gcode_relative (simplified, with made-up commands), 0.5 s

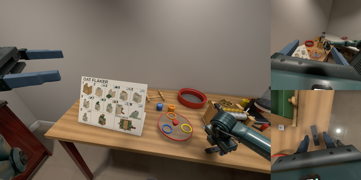R 429 -342 931, 9 -33 -94, -95 -32 2, 48. L 328 232 1353, 55 -83 -7, -83 -54 -12, 110. Base. Camera 117 12 1436, 82 11 -56, 14 -99 0

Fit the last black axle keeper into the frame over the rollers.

T1 G91 G1 X4.6 Y-2.2 Z-25.3 A0.0 B0.4 C0.5 S47.8
